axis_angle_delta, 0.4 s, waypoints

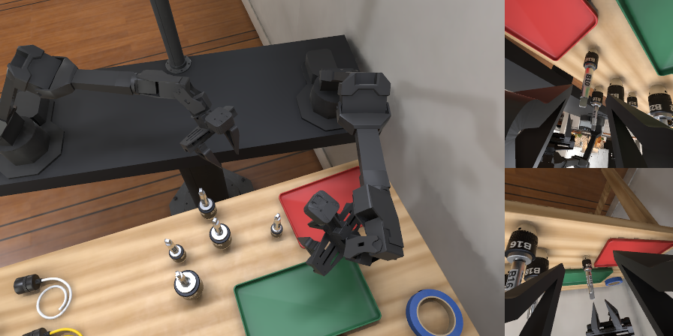R 283 129 128, 48 37 -80, -60 80 0, 54. L 508 273 146, -47 -46 -75, 69 -73 1, 38. Camera 737 149 865, -49 4 -87, 15 99 -4

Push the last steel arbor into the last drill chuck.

right position: 0.0 0.0 0.0; rotation: 0.41 -0.91 -0.03 0.2
left position: 1.2 1.4 1.8; rotation: 0.61 -0.78 0.17 5.6; gripper: 3.7
